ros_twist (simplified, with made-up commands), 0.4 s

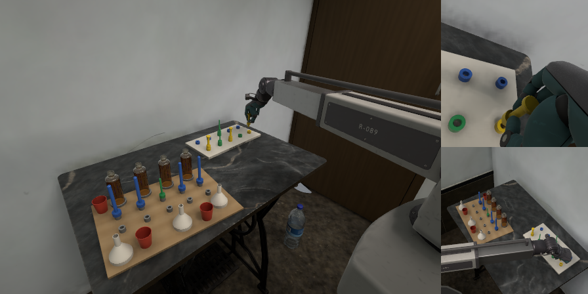R 865 -103 78, -4 11 -99, 98 -20 -6, 0, tips 18 37 104, 19 57 103, 7 32 71, -8 28 65, -17 31 57. Base. Camera 14 493 499, 78 -40 -48, -45 -89 1

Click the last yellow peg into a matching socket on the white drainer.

twist: {linear: {x: 0.010, y: -0.019, z: -0.046}, angular: {x: 0.01, y: 0.01, z: 0.01}}
gripper: {position: 0.000}
thumb: {thumb_x: 0.000, thumb_y: 0.000, thumb_z: 0.000}
index: {index_x: 0.000, index_y: 0.000, index_z: 0.000}
middle: {middle_x: 0.000, middle_y: 0.000, middle_z: 0.000}
ring: {ring_x: 0.000, ring_y: 0.000, ring_z: 0.000}
little: {little_x: 0.000, little_y: 0.000, little_z: 0.000}
cmd_vel: {linear: {x: 0.000, y: 0.000}, angular: {z: 0.000}}
